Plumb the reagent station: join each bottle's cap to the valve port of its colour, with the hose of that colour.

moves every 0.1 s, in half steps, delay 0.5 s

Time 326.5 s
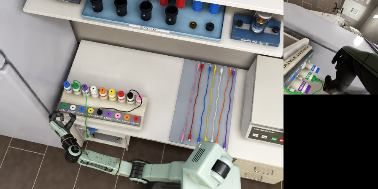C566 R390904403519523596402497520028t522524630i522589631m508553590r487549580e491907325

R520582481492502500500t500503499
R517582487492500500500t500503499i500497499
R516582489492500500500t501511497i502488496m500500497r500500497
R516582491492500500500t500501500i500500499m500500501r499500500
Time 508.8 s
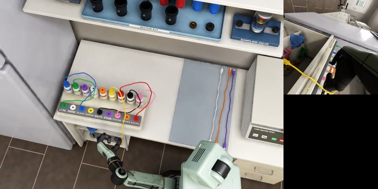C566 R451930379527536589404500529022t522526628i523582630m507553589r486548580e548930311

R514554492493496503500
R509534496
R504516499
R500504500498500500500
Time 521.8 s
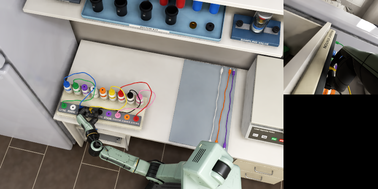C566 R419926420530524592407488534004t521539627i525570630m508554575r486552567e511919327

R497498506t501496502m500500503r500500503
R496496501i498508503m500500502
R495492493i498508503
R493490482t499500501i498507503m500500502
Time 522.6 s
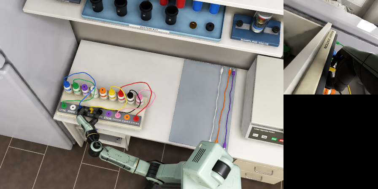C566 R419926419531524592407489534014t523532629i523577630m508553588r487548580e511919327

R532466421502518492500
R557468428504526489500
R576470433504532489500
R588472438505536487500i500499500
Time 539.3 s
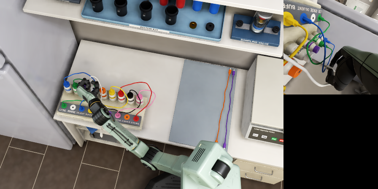C566 R423889446520523595402500520000t522542628i524568632m508555573r486552566e505911344

R502542492504498503500
R501548494504498503500
R501542496502500500500
R500528498
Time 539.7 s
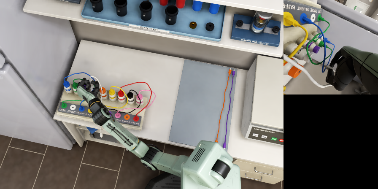C566 R423889446520523595402500520000t522542628i525568632m508555574r486552567e505911344

R500512500m500499501
Rr500499501
hold
hold
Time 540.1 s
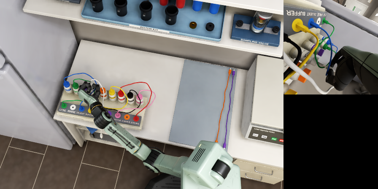C566 R424898445519521596402499519000t522542628i525568632m508555574r486552567e509915341

R502504500
R502506498
R500510498498500498500
R500512500
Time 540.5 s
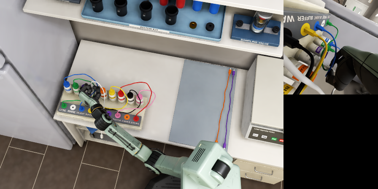C566 R423901445519520596402499519000t522542628i525568632m508554575r486552567e510915340

R500510500
R500512500t503516492i503483490
Rt503518491i503481488
Rt504521489i505478486
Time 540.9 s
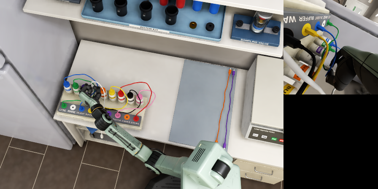C566 R424902445519520596402499519000t522542628i525568632m508554575r486552568e510915340

Rt505523487i506476484
Rt505526485i506474481
Rt505527484i506473480
R502508500
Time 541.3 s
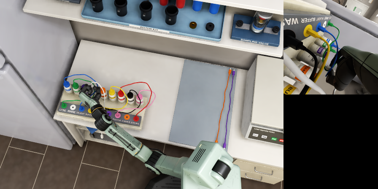C566 R424903445519520596402499519000t521543628i524568632m508554575r486552568e510915340

R502504500
R502500502
R500496502
R500492500
R500490500t504523486i505475482r500501499
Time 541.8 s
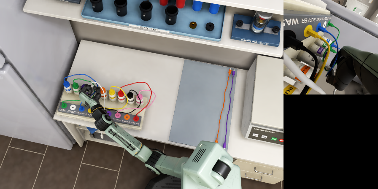C566 R424903444519521596402499519000t521543629i524569632m508554575r486552568e510915340

Rt503520489i504478486m500501498r500501498
Rt503516492i503482489
Rt503513494i503484491
Rm500500501
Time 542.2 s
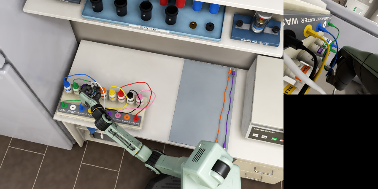C566 R424902445519521596402500519000t521543629i525569633m508554575r486552568e510915340

hold
Rt502514493r500500501
R500502498
R501502496
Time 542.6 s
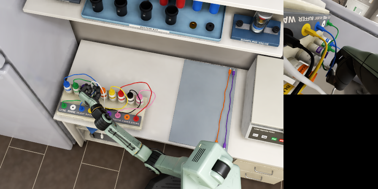C566 R424901445519521596402500519000t522543629i525568633m508555574r486552566e510915340

R501504496500500502500
R500508498
R502510498
R502510500
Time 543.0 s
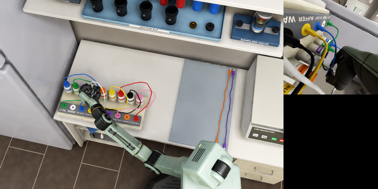C566 R424901445519521596402500520000t522543629i524568633m508555575r486552566e510915340

R500510500t503515492i504483489m500499501r500499501
R500512500t503518490i504481487
Rt504520488i505478485
Rt504523487i505476484
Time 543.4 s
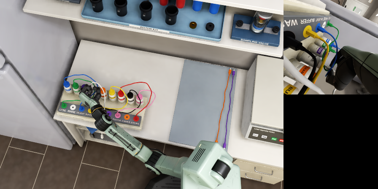C566 R424902444519521596402499519000t522543629i524568633m508555575r486552567e510915340

Rt505525485i506474481
Rt506527483i507472479
hold
hold
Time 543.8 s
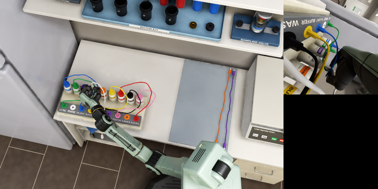C566 R424903444519521596402498519000t521543629i524568633m508554576r486551567e510915340

hold
hold
R500506502
R500502502
R502496502
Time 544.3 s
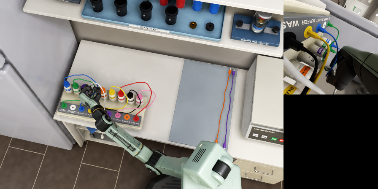C566 R424903444519521596402498519000t521543629i524568633m508554576r486551568e510915340

R502492502
R499492504t504526484i506473480
R499496504t504522487i505477484m500501499r500501499
R499502504t503518490i504480487m500501497r500501498
R500506502t502514493i503484490m500501498
R500510500
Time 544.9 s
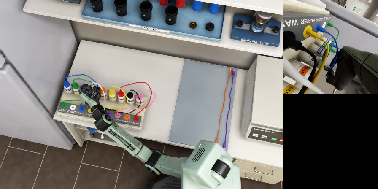C566 R424902444519521596402499519000t522543629i524568633m508554576r486551568e510915340

R500510498m500500501r500500501
R500508500t502515492i502483489m500499502
R502508500t503518490i503481487
R502508500t503521488i503478485
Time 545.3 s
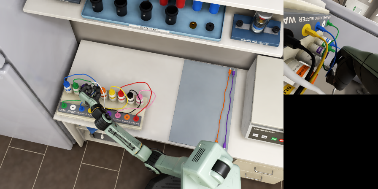C566 R424902445519521596402499520000t522543629i525568633m508555573r486552566e510915340

R502508498t504523487i504476483
Rt504525485i505474481
Rt505528482i506472478
Ri507472479
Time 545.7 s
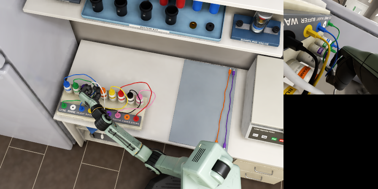C566 R423903445519521596402498520000t522543629i526568633m508554575r486552567e510915340

hold
R502508500500500500500
R502512500502500502500
R504518503
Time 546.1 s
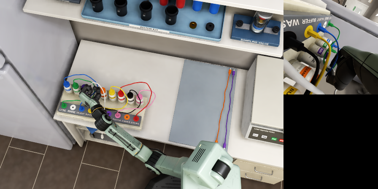C566 R423903445519521596402499520000t521543629i524568633m508554575r486552567e510915340

R504522503499500504500
R504526503499502504500
R506526503499500504500
R506528503500500502500
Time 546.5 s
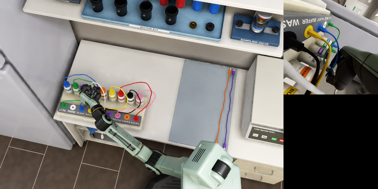C566 R423903445518520596402497519000t521543629i524568633m508554575r486552567e511915340

R506532503500500502500
R506536503500500502500
R506538503
R506530503
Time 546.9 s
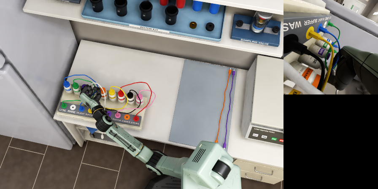C566 R424905445518521596402493519000t520544629i524569633m508554575r486552567e512916339

R503522505495502493500
R503514505496502491500
R502510502498500491500
R502508502
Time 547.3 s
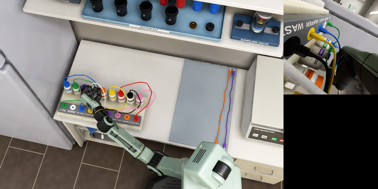C566 R424906444517520597402490519000t517544628i524569634m508554575r486552567e513917339

hold
hold
R504506503t508524485i506474481m500500501r500499501
R502502500t506513493i503486489m500499506r500498505
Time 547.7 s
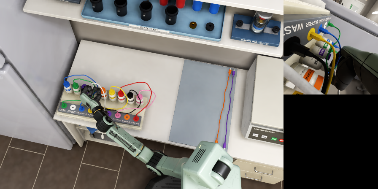C566 R424906445518521596402494520000t518544629i524569634m508554575r486552567e512916339

R502498502t504498499i500501496m500499507r500496509
R499492504t503493500i499507497m500498510r500498507
R499486506498500498500t503492500i499508498m500500504r500499507
R500482508t502493501m500500503r500500505
R500484510498500500500t501498500i500502500m500500503
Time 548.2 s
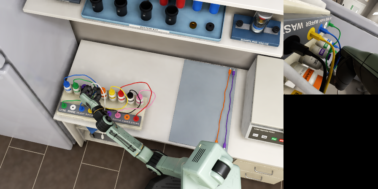C566 R424905445518521596402494520000t519544629i524569633m508553577r486551568e512916339

R500486508m500500505
Rt499501500
hold
hold
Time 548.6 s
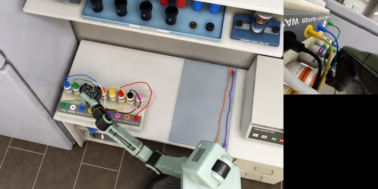C566 R424903446518522596402496520009t522536628i523577630m508552585r486549578e510915340

Rt500503500i500497500
Rt500504500i500496500
Ri500495500
Ri500495500
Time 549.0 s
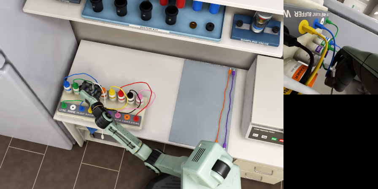C566 R424901447518522596402496520009t522536629i524577630m508552590r486549580e510914341

Rt500501500i500495500
Rt500502500i500495500
Rt500503500i501495500
R500502500t500501500i500500501
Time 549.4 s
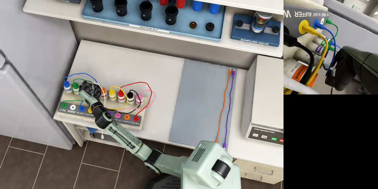C566 R424901447518522596402496520004t522540629i524573630m508552590r486549580e510914341

R502504500500500502500t501506497i501494497m500500498r500500499
R502508500501500504500t502511495i502490494m500499496r500500496
R502512500501500506500t502511495i502489494
R504518501500500508500t502512494i502487493m500500496r500500496
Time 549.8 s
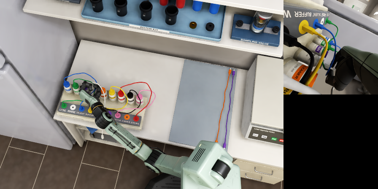C566 R424901447518522596402496520000t522541629i524568631m508552590r486549580e510914341

R504522503500500508500t503514493i503485492m500500496r500500497
R504528503500500508500t503515492i503484490m500500496r500500497
R506534501501500506500t504517491i504482489m500500496r500501497
R508538502501502506500t504518490i504480487m500500496r500501497
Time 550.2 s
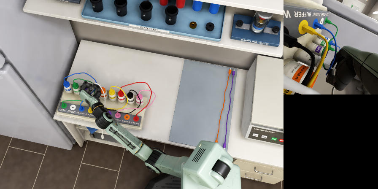C566 R424901447517522596402492520000t522544628i525567630m508552587r486549576e510915341

R507544504499502504500i504479487m500500496r500501497
R506546503500500502500r500501497
Rm500501498r500501497
hold
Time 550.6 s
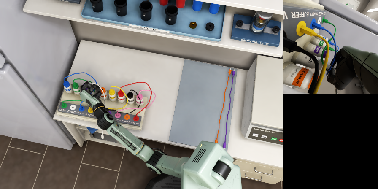C566 R424902447515522596403484519000t521547626i525567630m508552582r486549573e512916340

hold
R507542505m500502498r500501499
R509540508498502491500
R509542508
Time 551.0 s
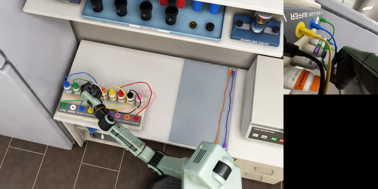C566 R424902447514521597404478519000t519549626i525568631m508552578r486551569e513917340

R509544508
R507540505499500496500
R507540504
R506540503499500496500
R506540503
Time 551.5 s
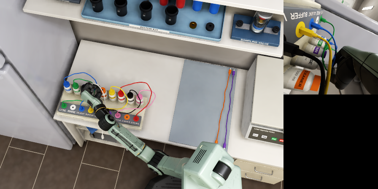C566 R424902447515521597404479519000t519549625i524568631m508554575r486552567e513917340

hold
hold
R506536503t505512495i504481490m500499501r500500501
R504530503t502496506i500498501m500499506r500498505
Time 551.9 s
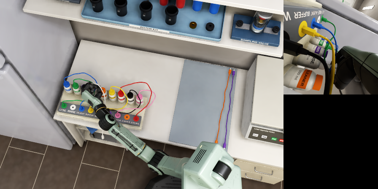C566 R425903448514522597404478519000t520549625i524568631m508555575r486552567e514917340

R504522503t500478512i496519508m500500509r500499506
R502512502t498472511i495528508m500499512r500497509
R498498500t500471508i496528506r500498508
R496480489t500484503i498513502r500499506
R496482477t501494501i500502500r500500503
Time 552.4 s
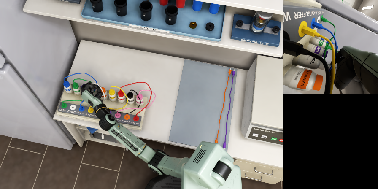C566 R425903447514522597404478519000t519548627i524568632m508554577r486551569e514917340

R494486466
R490488449
R485488432
R483486411
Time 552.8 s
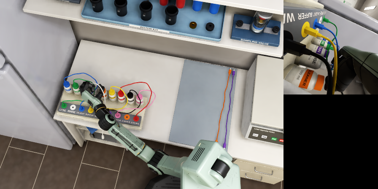C566 R425903447515522596404480519039t519517639i519598641m508553589r486548579e513917339

R480484396
R477486389
R476486393
R481490411
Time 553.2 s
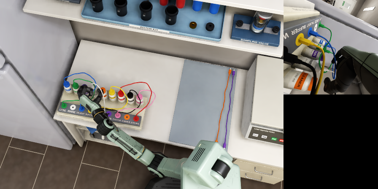C566 R422900436515522596404480519039t520517639i520596640m508553589r486548580e514918335

R486494434
R493496464
hold
hold
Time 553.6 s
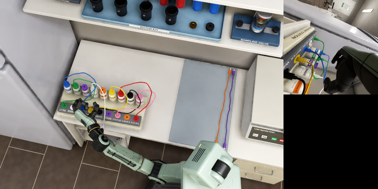C566 R418897413514522597404480519039t520516639i520596640m508553589r486548580e513920325

hold
R504512491498500500500t501502497i501498497
R510528480496500497500t502505491i502495491
R518550463493502496500t502508491i502492491
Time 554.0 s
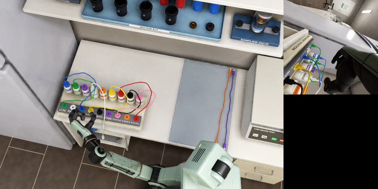C566 R416896403515522596404480519039t520516639i520596640m508553589r486548580e513920322

R524568450489502496500t502510493i502491494
R527580446489500494500t500501501i500499500
R525586454489500494500t501507497i501493497m500500498r500500498
R523588468489502496500t500497499i500497499m500500501r501500500
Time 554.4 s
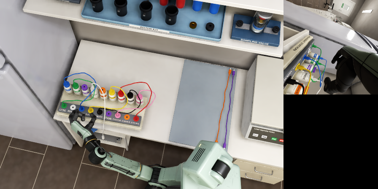C566 R417899401515523596404482519035t520519635i521593636m508553589r486548580e514921321

R518588479489502496500t500500499i500496500r500500501
R517588485489502494500t500501500r500500501
R517588487489502494500t500504500
R516586489489500496500t501504499i501496499m500500499r500500499
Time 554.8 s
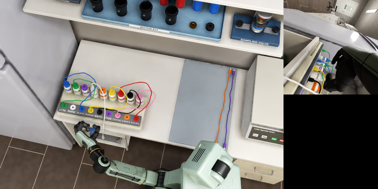C566 R422916390517530594403487521024t522526630i522586631m508553589r486548579e523925316

R516586489489500496500t501510497i502489496m500500496r500500497
R516582489489500496500t500500501i500500499m499500500r499500500
R514574491491500496500t500499501i499504501r500500501
R511556494493500496500m500500502
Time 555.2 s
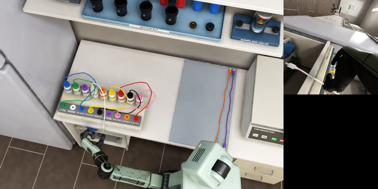C566 R426936386519536591403493524020t522528629i523582631m508553590r487548580e529927315

R507534495
R503516496496500499500
hold
hold
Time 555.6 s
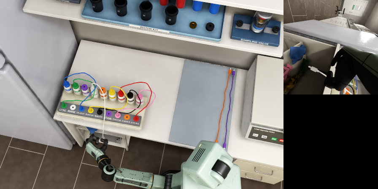C566 R430954384521543588403498524015t522532628i523580629m508552589r486548579e533928314

hold
hold
R503510507502502500500
R503522515504502503500
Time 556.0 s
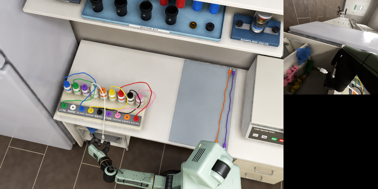C566 R431959383521545587403499524017t523531629i523582630m508553589r487548580e533928314

R504526521506502503500
R508522524
R507514526502500500500
R508508524
R506504520
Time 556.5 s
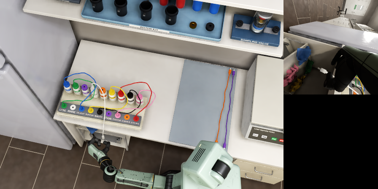C566 R431960384522544587403499525017t523531629i523582630m508553589r487548580e533928314

R503504515
R502502509
hold
hold
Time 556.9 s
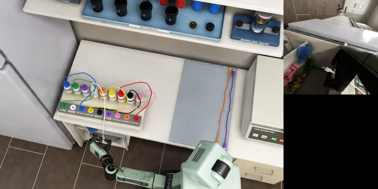C566 R432964390522542588403497526017t523531629i523582630m508553589r487548580e533928315

hold
Rt500503500i501497500
Rt500505500i501495500
hold
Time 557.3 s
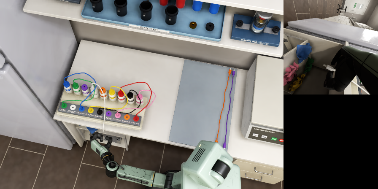C566 R433965392522542588403497525017t523531629i523582630m508553589r487548580e534928316

Ri500495500
Ri500495500
Rt499501500
Rt500502500i501495500
Rt500503500i501495500
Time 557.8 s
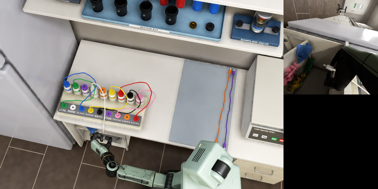C566 R433965392522542588403497525011t523535629i524578630m508553589r487548580e534928316

Rt500504500i500495500
Rt500499500i499500500
Rt501508495i502492495m500500498r500500498
Rt502518490i504483489m500500496r500500496
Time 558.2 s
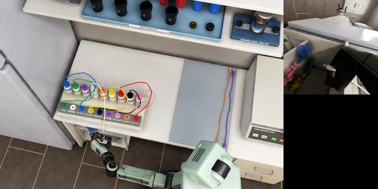C566 R433965392522542588403497525007t522537629i524572630m508553589r487548580e534928316

Rt503525485i505477484
Rt503523488i505478486m500500496r500500496
Rt503523489i505477485m500500496r500500497
Rm500500496r500500497
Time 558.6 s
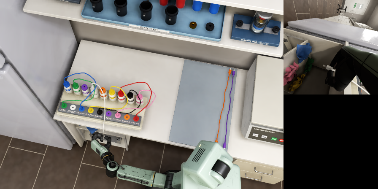C566 R433965392522542588403497525004t522538628i524569630m508553589r487548579e534928316

Rm500500496r500501497
Ri505476483m500500496r500501497
hold
Rt504521489m500500497r500501497
